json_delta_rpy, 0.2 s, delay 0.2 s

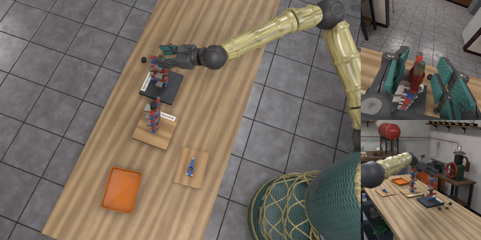R 960 -218 252, 87 -2 -50, -1 -100 1, 48. Camera 689 437 1364, 9 -36 -93, -94 -35 4

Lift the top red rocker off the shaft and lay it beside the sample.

{"arm": {"position": {"x": 0.8, "y": 2.3, "z": -0.4}}}
